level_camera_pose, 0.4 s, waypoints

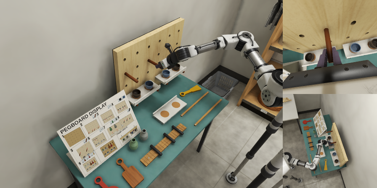R 116 756 1035, -50 71 50, 71 0 70, 17. Base. Camera 1801, 1 70 72, 100 -1 0
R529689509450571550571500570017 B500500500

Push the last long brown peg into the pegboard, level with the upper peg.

R527689511450571550571500570000
